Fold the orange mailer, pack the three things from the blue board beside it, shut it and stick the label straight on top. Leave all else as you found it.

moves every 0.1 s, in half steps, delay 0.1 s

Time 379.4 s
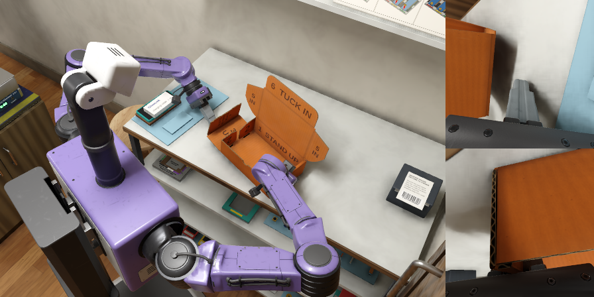C551 R554780445541579546435490576013e548716340 L494782505550564442458577549000e387726518

L553498437
L546492447
L530486464e521498502
R501502501499500499500 L515478484e508498500
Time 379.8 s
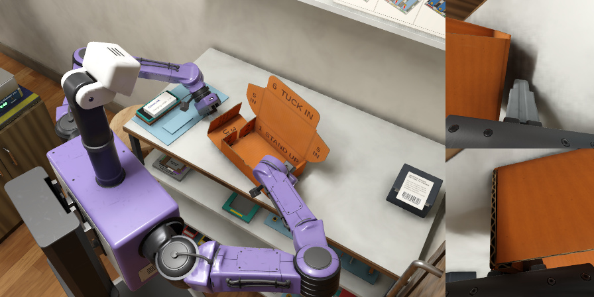C551 R554780445541578547435488575013e548716340 L502781496550564442458577549000e394725519

R500502503493498493500 L506472492
R500502503489500488500 L506472492
R498502504485500487500 L509472489
R500502503488500487500 L513472488
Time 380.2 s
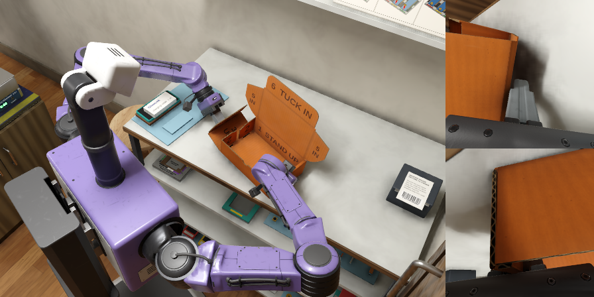C551 R554780445542579545435491575013e548715342 L504778494550564442458577549000e395724519

L515472484
L516472482
L515474481
L513476482500500500524
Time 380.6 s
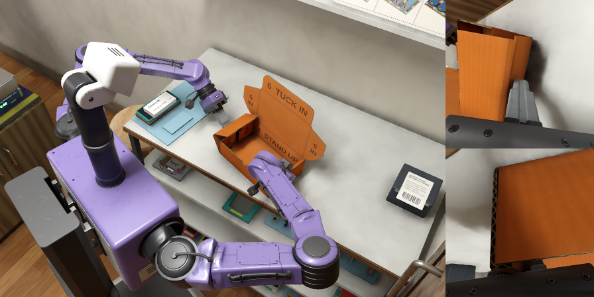C551 R553780446546579541435498576013e548714345 L506773491550564442458577549000e396722519

R501502499497500497500 L513476485
L512476486499500501540
L510480488499500501532
L512484489504498502500
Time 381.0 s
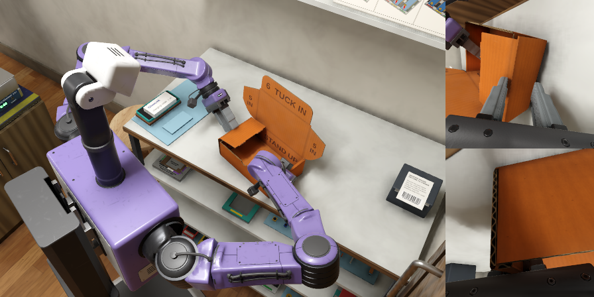C551 R554780446546579541435499576013e548714345 L508769489550564442458576549038e398720519

L515490489517496503500
L516492488527494505500
L516494488531492507500e521462494
L516496488532492508500e526462492
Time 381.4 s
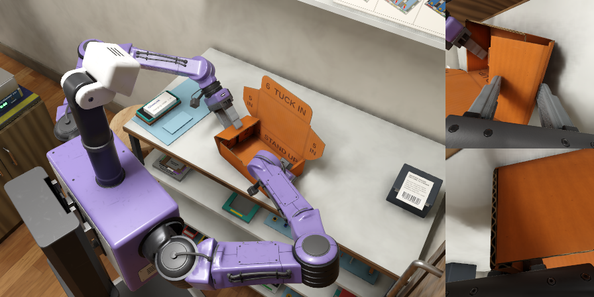C551 R554780446546579540435500576013e548714345 L511766486550570448456572554056e401716519

L517498489532492508500
L519498488532494508500
L519500488532494508500
L516498491528494507500
